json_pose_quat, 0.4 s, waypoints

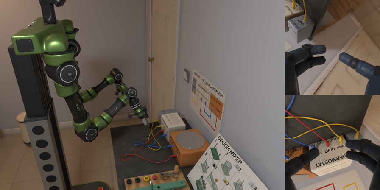R 523 -32 985, 47 22 -86, 0 97 25, 46, tips 0 -32 130, 12 31 131, -12 31 130. L 471 273 1007, 59 -26 -76, -41 72 -56, 23, tips 0 20 129, 12 -20 131, -12 -20 130. Base. Camera 238 -1242 1808, 18 87 -45, 98 -21 -1
{"right": {"position": [0.523, -0.032, 0.985], "rotation": [0.238, 0.032, 0.963, 0.122], "gripper": 0.046, "thumb": [0.000, -0.032, 0.130], "index": [0.012, 0.031, 0.131], "middle": [-0.012, 0.031, 0.130]}, "left": {"position": [0.471, 0.273, 1.007], "rotation": [0.257, -0.295, 0.891, -0.229], "gripper": 0.023, "thumb": [0.000, 0.020, 0.129], "index": [0.012, -0.020, 0.131], "middle": [-0.012, -0.020, 0.130]}, "base": [0.000, 0.000, 0.000]}

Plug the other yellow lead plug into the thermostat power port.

{"right": {"position": [0.469, -0.069, 1.017], "rotation": [0.296, 0.065, 0.940, 0.157], "gripper": 0.047, "thumb": [0.000, -0.033, 0.130], "middle": [-0.012, 0.032, 0.130]}, "left": {"rotation": [0.257, -0.295, 0.891, -0.228], "thumb": [0.000, 0.021, 0.129], "index": [0.012, -0.020, 0.130]}}
